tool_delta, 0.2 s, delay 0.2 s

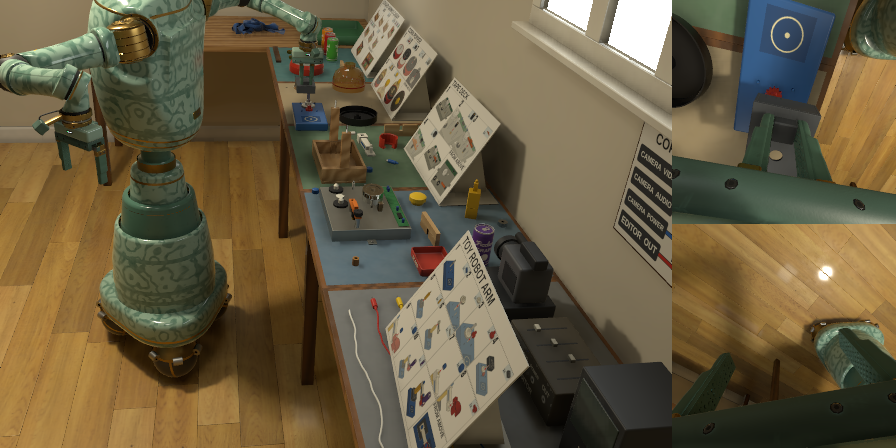R -547 734 1475, 1 100 0, -85 0 53, 110. L -64 831 2517, -1 100 1, -99 -1 -13, 23. Base. Camera 982, 3 50 87, 100 -6 0

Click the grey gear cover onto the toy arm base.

R500500500 L499484532501500500491 B500500500
